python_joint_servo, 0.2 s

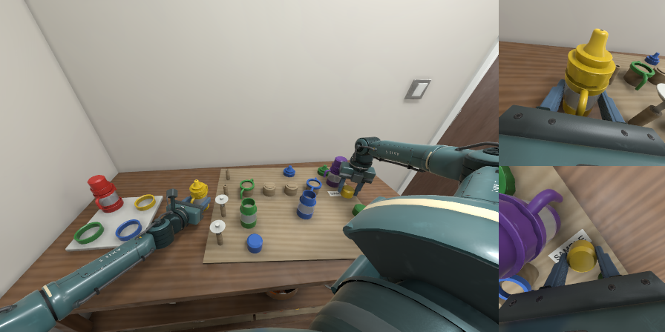R joints 80 95 -100 71 -83 72 33, 293 -682 860, 1 -1 -100, -85 -53 0, 48. L joints 62 7 -92 68 -12 -16 -99, 593 -158 865, 63 -72 -30, -76 -65 -1, 57. Torso joints 385. Base. Head -35 34. Camera 102 -51 1331, 68 -47 -56, -57 -82 0
right.servo_j([1.400, 1.658, -1.738, 1.235, -1.446, 1.249, 0.567])
right.gripper.move(0.048)
left.servo_j([1.078, 0.114, -1.603, 1.181, -0.202, -0.273, -1.736])
left.gripper.move(0.057)
torso.move(0.385)
base.move(0.000, 0.000, 0.000)
head.move(-0.607, 0.592)

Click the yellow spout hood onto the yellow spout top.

right.servo_j([1.431, 1.681, -1.655, 1.342, -1.509, 1.349, 0.664])
right.gripper.move(0.042)
left.gripper.move(0.048)
head.move(-0.606, 0.592)
